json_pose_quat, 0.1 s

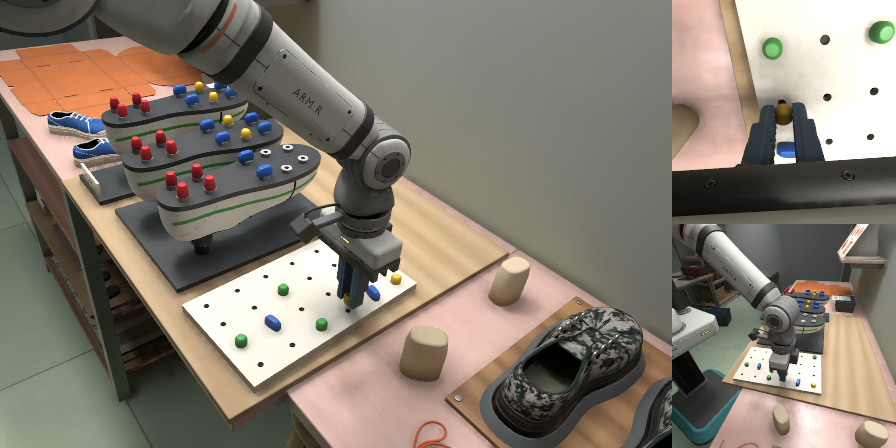R 672 74 57, -1 0 -100, -29 96 0, 14. Camera 407 -384 558, 36 72 -59, 92 -39 9
{"arm": {"position": [0.672, 0.074, 0.057], "rotation": [0.003, 0.144, -0.990, 0.002], "gripper": 0.014}}

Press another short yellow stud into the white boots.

{"arm": {"position": [0.668, 0.099, 0.099], "gripper": 0.000}}
